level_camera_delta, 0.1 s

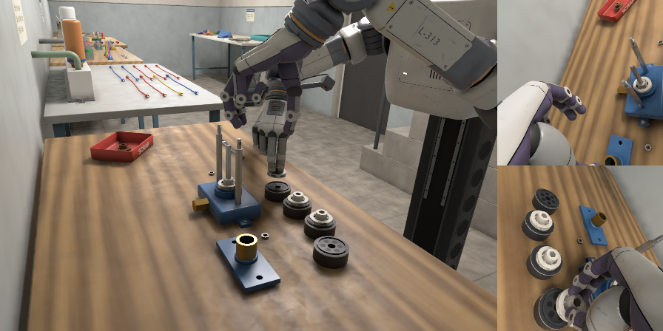R 72 300 739, 0 100 -2, -23 -2 -97, 12, tips 15 33 124, 23 59 125, 6 60 125, -10 40 60, -21 40 54. L 26 148 533, 0 100 0, 91 0 -42, 64, tips 15 -7 124, 24 -86 126, 6 -86 125, -10 -40 66, -21 -39 60. Base. Camera 1136, 1 38 92, 100 -3 0

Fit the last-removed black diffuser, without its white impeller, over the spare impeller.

R483447509500500500488t501514495i499493497m500493497r500501497l500501499 L508506535500498500499t500500500i500500500m500500500r500500500l501500499 B500500500
